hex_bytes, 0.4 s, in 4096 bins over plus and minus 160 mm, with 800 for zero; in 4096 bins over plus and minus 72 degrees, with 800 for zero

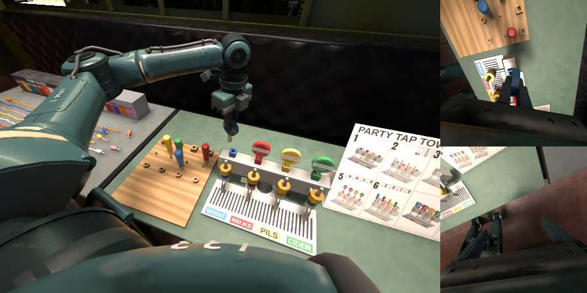R 460 200 -36, 0 100 0, 85 0 -52, 110. L 32 336 427, 0 100 1, 72 0 69, 11. Base. Head 32 45. Camera 584, 0 71 71, 100 0 0

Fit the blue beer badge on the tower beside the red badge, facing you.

8008008008008008000007657DF7B57FA7F7643FFC800800800800800
